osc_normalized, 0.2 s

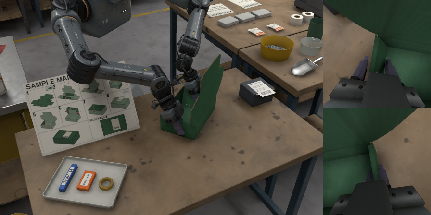R 552 -192 31, 46 4 -89, 9 -100 0, 13. L 532 38 34, 45 6 -89, 8 -100 -3, 50. Base. Camera 1081 -1152 1002, -43 66 -61, 85 53 -2

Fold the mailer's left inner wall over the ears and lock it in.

[0.000, -0.003, 0.000, 0.007, -0.009, 0.004, 0.25, 0.001, 0.018, -0.007, 0.018, -0.005, -0.002, 0.78, 0.000, 0.000, 0.000]
